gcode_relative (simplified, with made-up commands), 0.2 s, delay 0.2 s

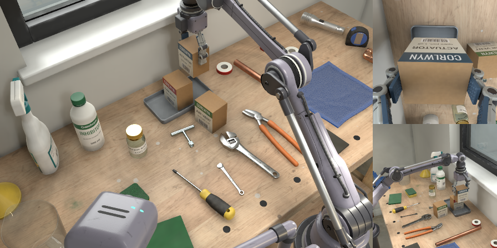R 619 -63 1044, 0 0 -100, -100 0 0, 74. Camera -151 469 1768, 57 -36 -74, -58 -82 -4

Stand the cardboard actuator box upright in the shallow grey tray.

G91 G1 X0.1 Y0.0 Z-29.2 A0.0 B0.0 C0.0 S71.2
